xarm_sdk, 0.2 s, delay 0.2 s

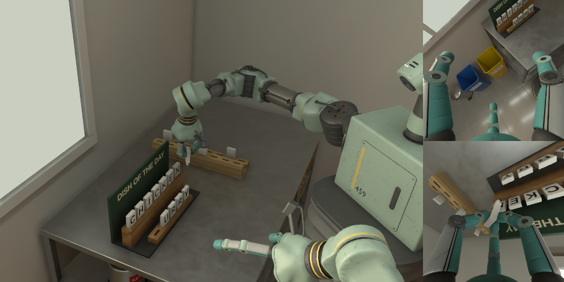R 358 -538 200, -11 -25 -96, 95 -31 -3, 10, tips 0 -18 147, 10 6 145, -7 6 146. L 491 69 363, 30 -70 -65, -90 -44 5, 142, tips 0 82 147, 71 -41 147, -71 -41 147. Base. Camera 840 520 991, -40 -74 -54, -90 44 6
right.set_servo_cartesian([357.9, -538.0, 200.4, -178.4, 15.7, 72.6])
right.set_gripper_position(61)
right.move_thumb(0.0, -17.9, 146.8)
right.move_index(9.7, 6.4, 144.7)
right.move_middle(-7.4, 6.3, 145.8)
left.set_servo_cartesian([490.9, 68.9, 363.0, 175.6, -49.6, -60.8])
left.set_gripper_position(850)
left.move_thumb(0.0, 82.0, 146.6)
left.move_index(71.1, -41.0, 146.5)
left.move_middle(-71.1, -41.1, 146.5)
base.move(0.0, 0.0, 0.0)

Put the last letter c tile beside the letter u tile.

right.set_servo_cartesian([437.1, -456.3, 210.5, -177.3, 15.1, 54.3])
right.set_gripper_position(0)
right.move_thumb(0.0, -12.5, 144.7)
right.move_index(7.2, 3.6, 143.0)
right.move_middle(-3.5, 2.2, 143.0)
left.set_servo_cartesian([490.8, 69.4, 363.0, 175.6, -49.8, -60.8])
base.move(-0.1, 0.1, 0.0)
